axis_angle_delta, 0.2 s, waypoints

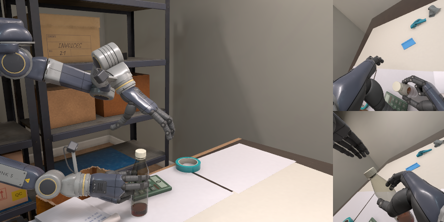R 484 393 115, -2 97 -24, 99 6 16, 39, tips 27 25 123, 24 81 125, 6 78 125, -10 43 56, -22 42 51. L 492 400 245, -7 -5 -100, -82 -57 9, 96, tips 15 36 106, 21 -129 107, 4 -130 108, -13 -131 104, -30 -124 85. Camera 1083 -56 499, -71 67 -24, 68 73 0

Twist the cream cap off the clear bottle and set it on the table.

right position: -0.2 -0.2 -1.6; rotation: -0.74 0.67 -0.01 1.9; gripper: 2.4; thumb: -0.4 4.7 -2.6; index: -0.3 -3.4 -0.9; middle: -0.1 -3.0 -1.2; ring: 0.0 0.0 0.0; little: 0.1 0.0 0.0
left position: 0.1 0.1 -0.1; rotation: -0.85 0.48 0.21 0.2; thumb: 0.0 0.0 0.0; index: 0.0 0.1 0.0; middle: 0.0 0.0 0.0; ring: 0.0 0.0 0.1; little: 0.0 -0.1 -0.1
